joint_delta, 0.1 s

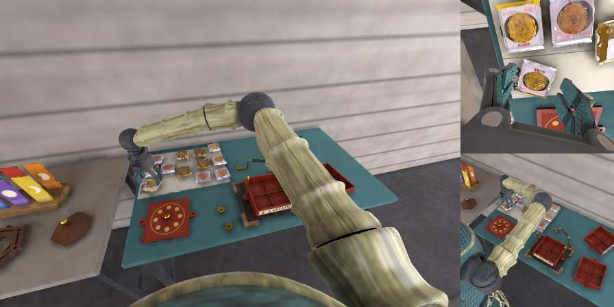R joints 98 -2 69 79 102 71 -84, 727 261 63, 1 -1 -100, -32 -95 0, 78. Torso joints 618. Base. Head -10 41. Camera 133 -15 695, 74 -13 -66, -17 -98 0

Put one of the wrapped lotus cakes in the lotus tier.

R496498497501496496503500 B500500500 E501500
